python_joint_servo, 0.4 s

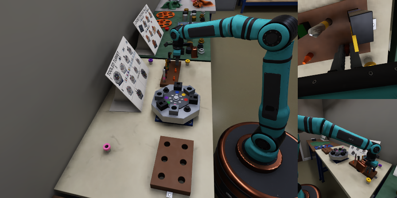R joints 37 12 98 0 70 145, 622 -416 840, 0 0 -100, -4 -100 0, 12. Camera 557 710 1573, 19 -70 -69, -98 -19 -7
arm.servo_j([0.638, 0.204, 1.717, -0.001, 1.219, 2.539])
arm.gripper.move(0.012)

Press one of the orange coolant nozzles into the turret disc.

arm.servo_j([0.624, 0.176, 1.710, -0.001, 1.255, 2.535])
arm.gripper.move(0.000)
